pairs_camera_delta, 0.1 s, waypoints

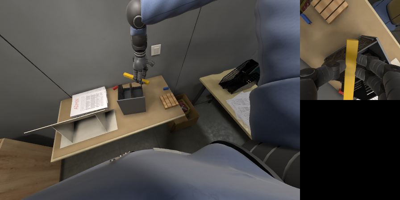R -55 -144 691, -1 57 82, -44 74 -52, 16, tips 0 -18 175, 15 20 178, -15 20 178. Base. Head -5 56. Camera 1729, 0 -55 -83

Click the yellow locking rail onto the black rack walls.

position x=-4 y=+13 z=-10 rotation rx=-0.5 ry=-4.7 rz=-6.4 grip=-14 thumb thumb_x=+0 thumb_y=+32 thumb_z=-17 index index_x=+0 index_y=-28 index_z=-13 middle middle_x=+0 middle_y=-28 middle_z=-13 | base forward=+0 left=+0 turn_left=+0.0
